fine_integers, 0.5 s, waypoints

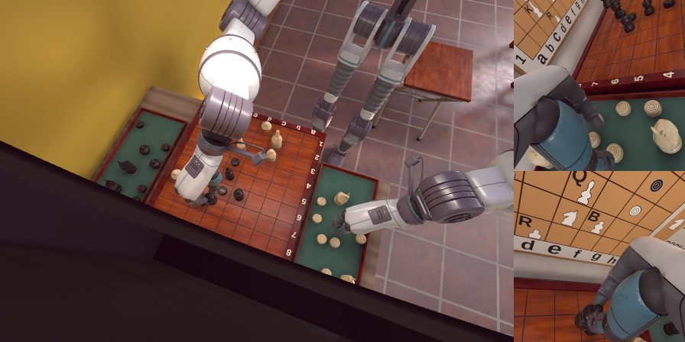R 808 -183 149, 0 0 -100, 96 -30 0, 0, tips 21 43 153, 24 73 155, 9 55 83. L 658 173 73, 1 -1 -100, -73 68 -2, 20, tips 21 -30 153, 23 -86 155, 9 -54 92. Base. Camera 890 30 754, -31 -21 -93, -53 85 -1
80842,-18323,14901,-25292,-18634,42,50,2121,4288,15284,2397,7282,15497,862,5473,8331,65778,17265,7270,-12510,28736,-211,1995,2096,-2952,15339,2292,-8574,15458,862,-5401,9232,0,0,0

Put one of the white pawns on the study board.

80829,-18031,11032,-25194,-18765,-26,0,2197,4639,15167,2438,6956,15369,860,5428,8374,65868,17943,5320,-12518,28741,-196,1929,2129,-2958,15297,2286,-8562,15454,859,-5384,9183,17,37,-3
